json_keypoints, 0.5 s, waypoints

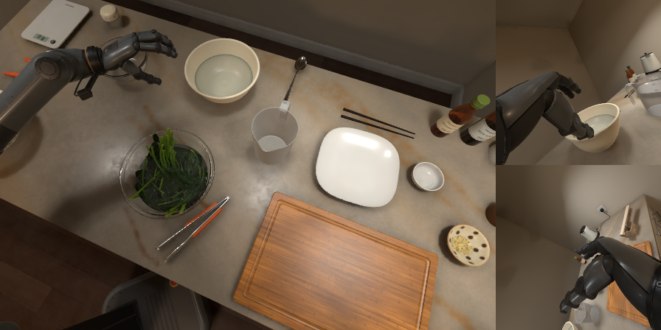R 522 -77 482, 51 86 -2, 83 -49 -26, 96, tips 17 -13 122, 29 106 124, 6 107 125, -18 107 121. L 513 592 193, 72 -19 -67, -70 -12 -71, 76, tips 17 -1 124, 28 -93 125, 6 -93 125, -17 -94 121. Camera 547 74 714, 12 33 -94, 92 -38 -2
{"right": {"points": [461.5, -180.3, 484.2, 474.0, -48.2, 497.2, 570.5, -105.4, 467.6], "thumb": [16.8, -12.7, 121.9], "index": [29.1, 105.9, 123.5], "middle": [5.6, 107.0, 124.6], "ring": [-18.0, 106.8, 121.1]}, "left": {"points": [427.3, 614.7, 273.6, 479.6, 586.5, 158.8, 546.7, 598.3, 226.7], "thumb": [17.0, -0.7, 123.9], "index": [27.8, -93.3, 125.2], "middle": [5.6, -93.4, 124.6], "ring": [-16.8, -93.6, 121.0]}}

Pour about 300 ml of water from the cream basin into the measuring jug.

{"right": {"points": [461.0, -180.7, 484.2, 473.4, -48.6, 497.3, 570.0, -105.7, 467.7]}, "left": {"points": [461.8, 613.7, 251.0, 509.1, 609.9, 130.6, 579.2, 607.2, 197.1], "thumb": [17.1, -0.1, 123.8], "index": [27.7, -93.6, 125.1], "ring": [-17.0, -93.4, 121.0]}}
